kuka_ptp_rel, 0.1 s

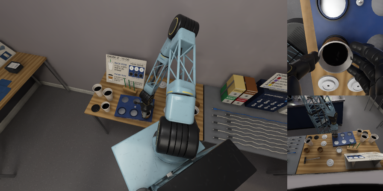R joints 40 72 22 131 45 -31 -29, 431 -101 105, 2 -2 -100, 71 -71 3, 68, tips 0 -46 176, 30 40 177, 0 46 178, -30 40 177. Torso joints 839. Base. Camera 1 169 1177, 47 -26 -84, -49 -87 0

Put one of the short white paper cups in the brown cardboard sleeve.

PTP_REL {A1 -0.01, A2 0.00, A3 -0.01, A4 0.06, A5 -0.09, A6 -0.04, A7 0.10}
GRIP(69.5)
SET_thumb({thumb_x 0.0, thumb_y -1.0, thumb_z 0.0})
SET_middle({middle_x 0.0, middle_y 1.0, middle_z 0.0})
